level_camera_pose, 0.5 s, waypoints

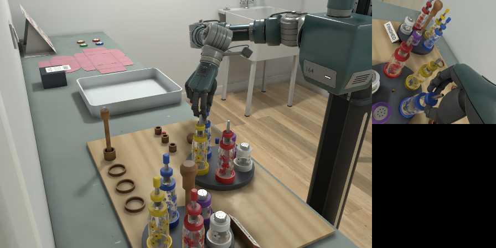R 57 436 906, 1 100 0, -49 1 -87, 23, tips 14 26 124, 24 63 125, 6 65 125, -10 43 56, -22 42 51. Base. Camera 621, 0 47 88, 100 0 0
R514609476501600500451501413023t500500500i500500500m500500500r500500500l500500500 B500500500

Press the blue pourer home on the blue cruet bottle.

R514604477501600500451501413030t501498500i500506500m500504500r500499503l500499502 B500499500
